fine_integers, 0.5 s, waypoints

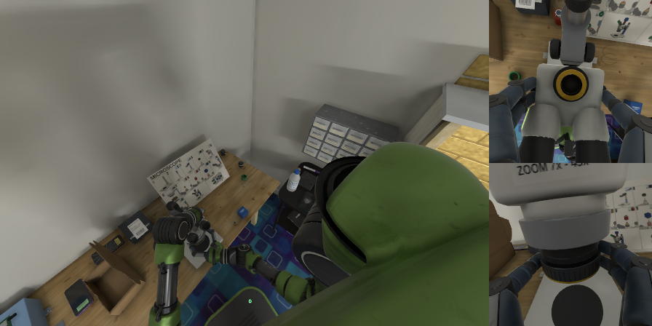R 463 -40 882, 96 28 1, 28 -96 -1, 71, tips 0 -44 145, 12 44 146, -12 43 146. L 469 -40 1012, 35 9 -93, 26 -97 0, 86, tips 0 50 145, 12 -53 147, -12 -53 147. Base. Camera 97 -48 1707, 55 -40 -73, -59 -81 0
46286,-4042,88249,-20576,-2794,-20665,7067,0,-4428,14490,1151,4367,14618,-1151,4332,14640,46916,-3985,101227,-30181,-4034,-5608,8608,0,5019,14503,1152,-5297,14680,-1151,-5300,14678,0,0,0

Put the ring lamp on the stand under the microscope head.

46470,-4234,88387,-18145,-6630,-18072,5528,0,-1436,13900,1152,1916,14242,-1151,2114,14345,46920,-3946,101196,-30185,-4016,-5608,7121,0,2618,14317,1152,-3320,14679,-1151,-3374,14673,6,-2,0
